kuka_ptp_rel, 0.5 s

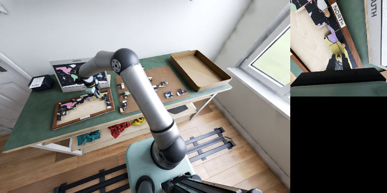R joints -17 46 27 81 -22 58 -24, 541 340 36, 0 0 -100, 95 -30 0, 19. Torso joints 468. Base. Camera 3 128 631, 57 -18 -80, -30 -95 0

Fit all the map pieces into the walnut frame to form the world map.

PTP_REL {A1 4.04, A2 -4.61, A3 1.95, A4 2.99, A5 0.89, A6 1.78, A7 -6.00}
GRIP(27.7)
